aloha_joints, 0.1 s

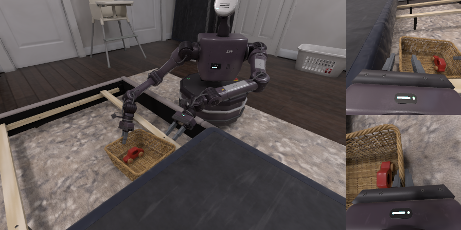R joints -15 43 28 83 -46 -28 -93, 474 -596 98, 60 -16 -78, -65 -67 -36, 8. L joints 74 -10 -90 60 -17 -30 -103, 617 -304 288, 65 -61 -45, -73 -66 -17, 45. Torso joints 18. Camera 1211 -286 829, -81 -2 -58, -2 100 1
[1.297, -0.178, -1.576, 1.045, -0.296, -0.522, -1.800, 0.41, -0.260, 0.758, 0.497, 1.441, -0.799, -0.487, -1.620, 0.08, 0.018]

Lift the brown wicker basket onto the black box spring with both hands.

[1.282, -0.198, -1.598, 1.001, -0.268, -0.501, -1.810, 0.41, -0.262, 0.745, 0.523, 1.402, -0.812, -0.398, -1.638, 0.00, 0.018]
